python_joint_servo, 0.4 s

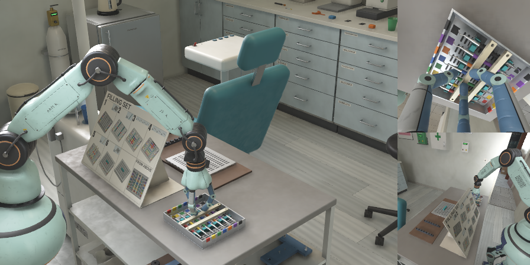R joints 39 40 94 5 41 47, 414 -343 45, 0 0 -100, 0 -100 0, 26, tips 0 -21 147, 18 11 147, -18 10 147. Torso joints 305. Base. Camera -467 -1467 1015, 56 70 -44, 77 -63 -3
arm.servo_j([0.676, 0.706, 1.636, 0.091, 0.721, 0.828])
arm.gripper.move(0.026)
arm.move_thumb(0.000, -0.021, 0.147)
arm.move_index(0.018, 0.011, 0.147)
arm.move_middle(-0.018, 0.010, 0.147)
torso.move(0.305)
base.move(0.000, 0.000, 0.000)

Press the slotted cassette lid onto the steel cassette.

arm.servo_j([0.680, 0.684, 1.632, 0.096, 0.749, 0.823])
arm.gripper.move(0.025)
arm.move_index(0.018, 0.010, 0.146)
arm.move_middle(-0.018, 0.011, 0.147)
base.move(0.000, 0.000, -0.001)
